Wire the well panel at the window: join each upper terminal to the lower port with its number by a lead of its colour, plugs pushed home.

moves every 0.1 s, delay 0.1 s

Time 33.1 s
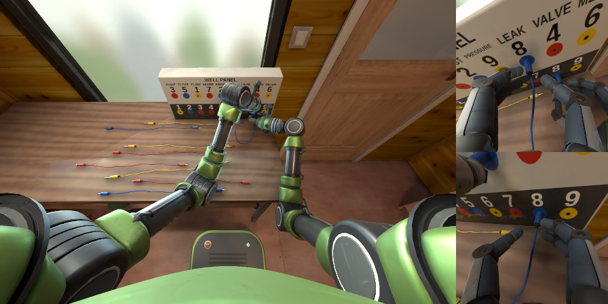C557 R533635397473547584596511524028t500477645i512522647m488522646e556648277 L519612400500554584589538475028t500523646i512478647m488478646e472631300 E500556

R503449438497510493500 L488478497498490500500
R501453436494517491500 L483483503498486500500
R498460437491525491500 L477490506498482499500
R495474443488531493500 L470501502500480498500
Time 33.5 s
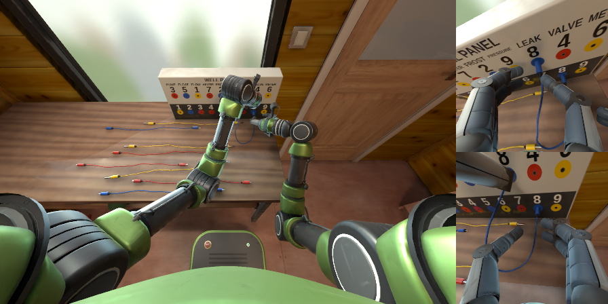C557 R535620378487552584599505513028t500477645i512522647m488522646e554651271 L515605399490556582591538485028t500523646i512478647m488478646e474628302 E500556

R491488452487534497500 L462512493502479497500
R486502462486534500500 L453521482504479497500
R481512471486533501500 L445527471505480496500
R477516479487531501500 L438529464506480496500
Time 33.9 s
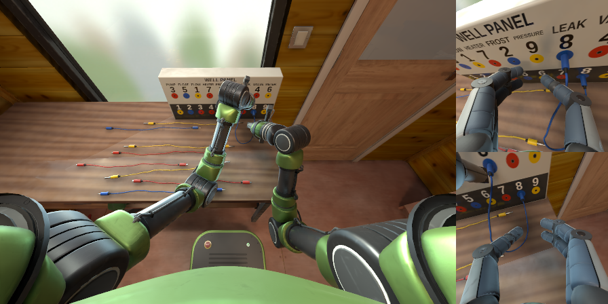C557 R532617363518564575597500476028t500477645i512522647m488522646e549651267 L502609397474555579593535506028t500523646i512478647m488478646e472631299 E500556

R475518485488528501500 L434529462505481497500
R474518490490524501500 L431527462504482498500
R474518494492522500500 L429526464503482499500
R474517496493520499500 L427524467502482499500
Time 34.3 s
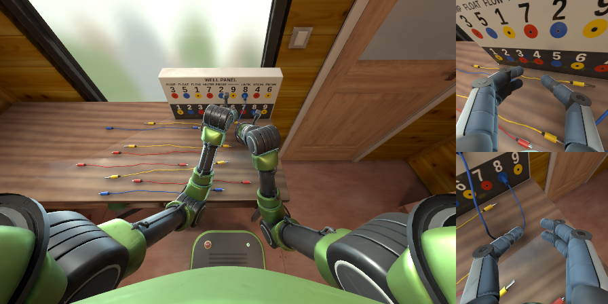C557 R525623358538573557586496449028t500477645i512522647m488522646e542650269 L481619385460553575591531527028t500523646i512478647m488478646e462643285 E500556

R473517498494518497500 L426523470501482499500
R473516500494517497500 L425521472501482500500
R473516501495516496500 L424520475500481501500
R473515501496515495500 L423519477499480501500
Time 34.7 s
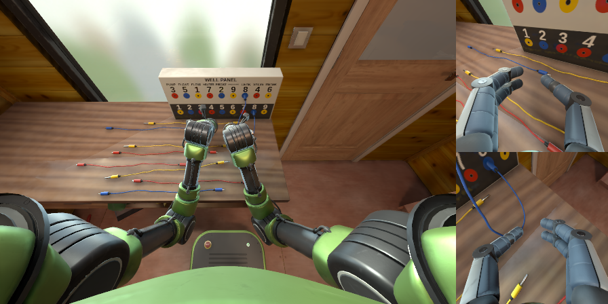C557 R517629358550576542573490433028t500477645i512522647m488522646e535649272 L457626376447552567585529545028t500523646i512478647m488478646e452650272 E500556

R473514501497514494500 L422518480498479501500
R474514502497513493500 L421518482498479501500
R474514503497512493500 L421518485498478501500
R475515504497511492500 L421518487498478501500
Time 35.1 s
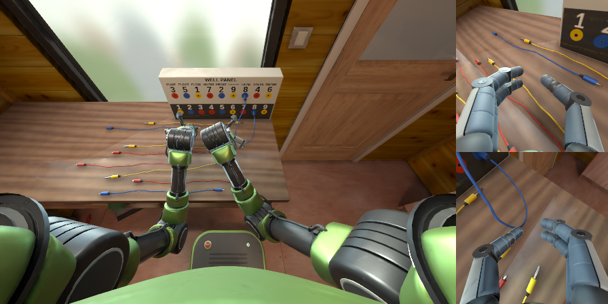C557 R509634358561573530560482422028t500477645i512522647m488522646e528646275 L432632370433553552572531562028t500523646i512478647m488478646e446652264 E500556

R475515505498511492500 L420517489497478501500
R476516505498510491500 L420517491497478501500
R476516506498510490500 L420517493496478501500
R477517507498509489500 L421517494496479501500
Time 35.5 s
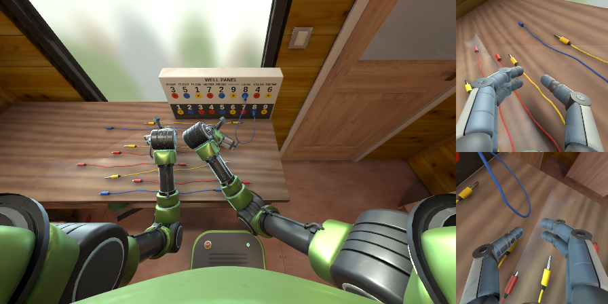C557 R501639360571568520548474416028t500477645i512522647m488522646e521642279 L406638366422554533555533577028t500523646i512478647m488478646e442653264 E500556

R478517509498509489500 L423518496496480501500
R482517512497508489500 L434518499497483500500
R487518515496506490500 L452518502497488500500
R493515514496504493500 L471514503498493500500
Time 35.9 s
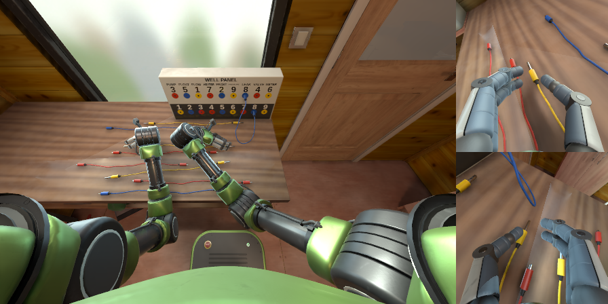C557 R495644362579559512537467413028t500477645i512522647m488522646e514637283 L384644365417554515539537584028t500523646i512478647m488478646e438651269 E500556

hold
R500503504 L495503501
R501500500500500500500
hold
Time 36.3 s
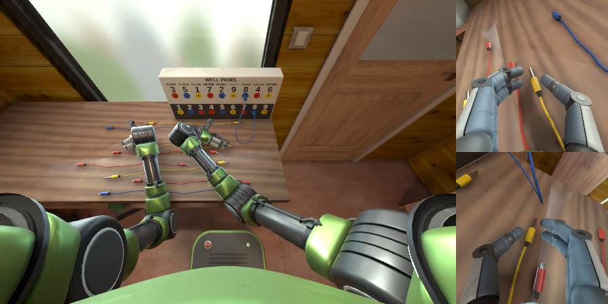C557 R493648366584555507532462413028t500477645i512522647m488522646e511633287 L376648365417555508534538586028t500523646i512478647m488478646e436650271 E500556

hold
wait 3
L502498499
R501500500 L503499500
L503499500
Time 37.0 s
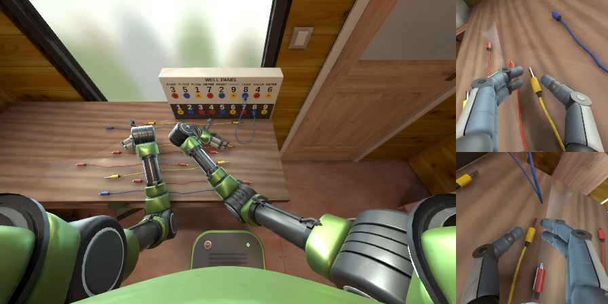C557 R493648366584555507532462413028t500477645i512522647m488522646e511633287 L376648366417555509534538586028t500523646i512478647m488478646e436650271 E500556

R502500500
hold
hold
hold
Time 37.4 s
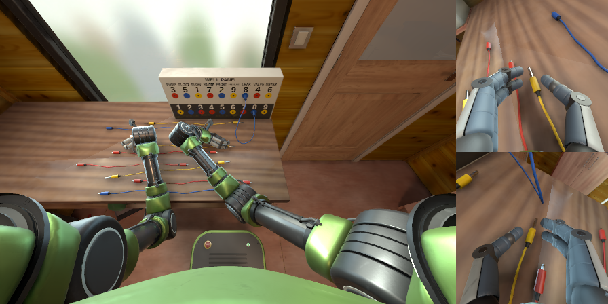C557 R493648366584555507532462413028t500477645i512522647m488522646e511633287 L377648366417555509534538586028t500523646i512478647m488478646e436650271 E500556

R501505499500502500500t500502500i500497500m500498500 L503504500500498500500t500497500i500502500m500502500
R500510498500503500500t500503499i500497499 L505510501500497500500t500497499
R500514498500503500500t500512496i500490497m500491498 L505514501t500488496i500509498m500509498
R500514499t500502499i500498499m500498499 L503514500t500497499i500502499m500502499
R501511499500501500500t500509497i500492498m500493498 L502510499t500491497i500507498m500507498
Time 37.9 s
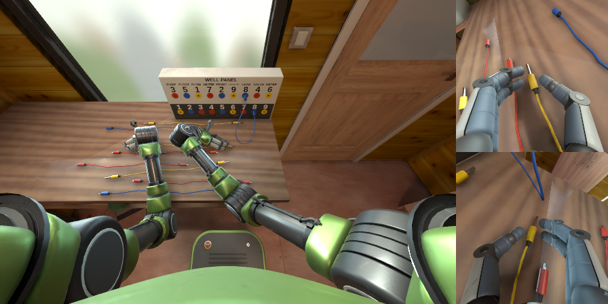C557 R493650366584554505530462413020t500482644i512518646m488519646e511633287 L378650366417555507532538587020t500518644i512481646m488481646e436650271 E500556

Rt500495502i500503501m500502501 Lt500504502i500499501m500499501
Rt500502500i500498500m500497500 Lt500505502
Rt500493504i500504502m500503502 Lt500508503
Rt500493503m500502501 Lt500509504
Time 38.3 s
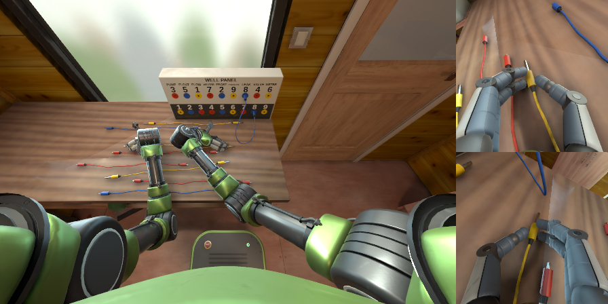C557 R493653366584554504529462412012t500486643i512515645m488516646e511633288 L378653366416554506531538587013t500513643i512483646m488483646e436651271 E500556

Rt500491504 Lt500510503
Rt500490503 Lt500500502i500493500m500515497
Rt500489504 Lt500482496
Rt500489504 L500502500t500481495
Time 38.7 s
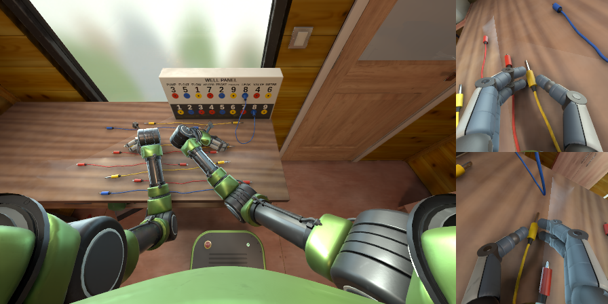C557 R493652366584554504529462412015t500486644i512518647m488518647e511633288 L378652367416554507531538587014t500514644i512481646m488486646e436651271 E500556

Rt500488504 Lt500483495m500516494
Rt500486504 Lt500489496m500522491
Rt500485504 Lt500491497m500524490
R502503500t500484504
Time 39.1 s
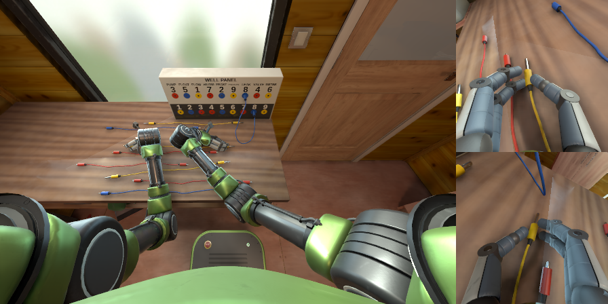C557 R493652366584554504529462412015t500486644i512518647m488518647e511633288 L378653367416554506532538587008t500506644i512476646m488485648e436651271 E500556

Rt500484504
Rt500483504
Rt500483504
Rt500482504
hold
Rt500482503
Rt500481503
Rt500500501i500507500m500492500
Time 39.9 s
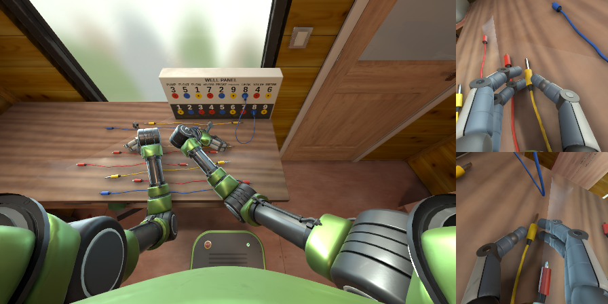C557 R493652366584554504529462412018t500483645i512518647m488518647e510633288 L378653367416554507532538587009t500507645i512476646m488485648e436651271 E500556

Rt500512499m500484496
Rt500519496
Rm500488496
Rt500513496m500481492
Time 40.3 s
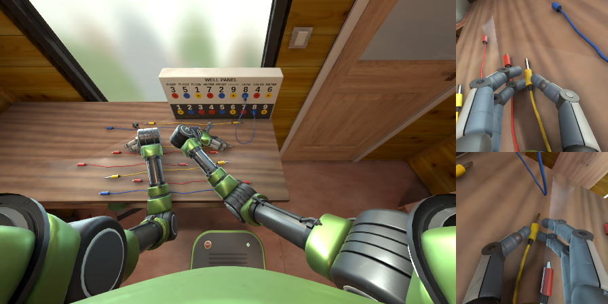C557 R493653366584554504529462412010t500491645i512524647m488513647e510633288 L378653366416554506532538587009t500506645i512476646m488485648e436651271 E500556

Rm500478491
Rt500511496
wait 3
R502497498 L500496499
R502492497500498500500 L500491498500501500500
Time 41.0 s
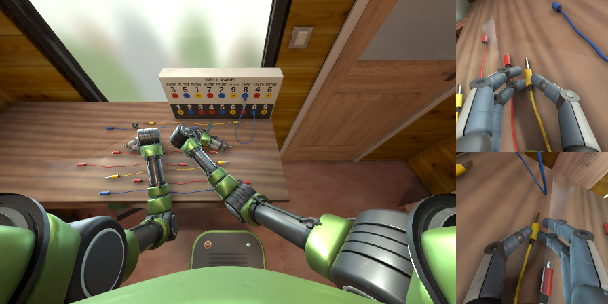C557 R493653366584554504529462412010t500492645i512524647m488514647e510633288 L378653366416554506532538587009t500506645i512476646m488485648e436651271 E500556

R500485495500495500500 L502483495500505500500
R498479491500491500500 L503477492501509500500
R497477487500487500500 L505477487501513500500
R497479485500484500500 L506479486500515500500
